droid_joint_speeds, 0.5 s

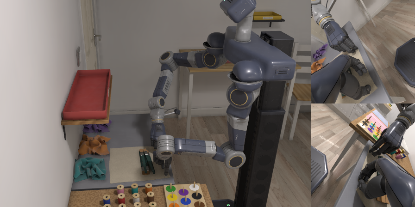R joints 43 71 -122 97 91 -31 -44, 359 -51 13, 0 0 -100, 0 100 0, 0, tips 17 46 118, 23 59 123, 6 58 122, -9 40 62, -21 40 56. L joints -36 6 42 99 34 -105 -87, 357 113 21, 0 0 -100, 0 100 0, 32, tips 15 -24 124, 24 -70 126, 6 -70 125, -10 -40 66, -21 -39 60. Torso joints 580. Base. Camera 508 1289 942, -8 -89 -44, -100 9 0

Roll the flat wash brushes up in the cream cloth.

[-0.01, 0.00, 0.00, 0.00, -0.01, 0.00, 0.02, 1.00, -0.001, 0.010, -0.001, 0.000, -0.010, -0.002, 0.000, -0.010, -0.002, -0.002, 0.002, -0.007, -0.001, 0.000, -0.005, -0.02, -0.01, -0.01, 0.01, 0.00, 0.02, 0.03, 0.53, 0.000, 0.014, 0.000, 0.001, -0.014, 0.000, 0.000, -0.014, 0.000, 0.000, 0.000, 0.000, 0.000, 0.000, 0.000, 0.000, 0.000, 0.000, 0.000]
